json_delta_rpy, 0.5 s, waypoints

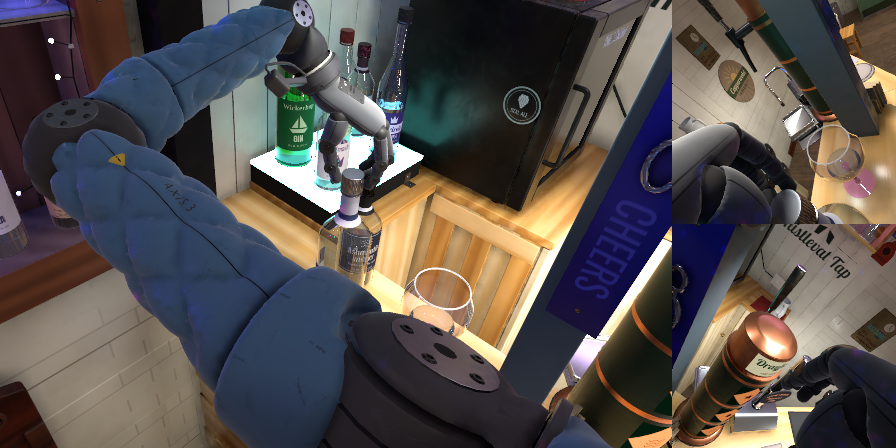R 295 55 1606, 0 0 -100, 100 0 0, 96, tips 17 -13 122, 29 106 124, 6 107 125, -18 107 121. L 360 554 1398, 0 0 -100, -62 78 0, 29, tips 20 -25 123, 26 -72 125, 6 -68 124, -14 -64 121. Camera -114 207 1765, 62 48 -62, 66 -74 9

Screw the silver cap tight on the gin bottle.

{"right": {"position": {"x": 0.0, "y": -0.2, "z": 0.0}}, "left": {"position": {"x": -2.7, "y": -2.0, "z": 39.2}, "rotation": {"roll": 0.0, "pitch": -0.3, "yaw": 9.8}, "grip": 0.81, "thumb": {"thumb_x": -3.5, "thumb_y": 26.1, "thumb_z": 0.4}, "index": {"index_x": 1.8, "index_y": -23.2, "index_z": -0.7}, "middle": {"middle_x": 0.0, "middle_y": -27.9, "middle_z": 0.8}, "ring": {"ring_x": -3.0, "ring_y": -30.7, "ring_z": 0.1}}}
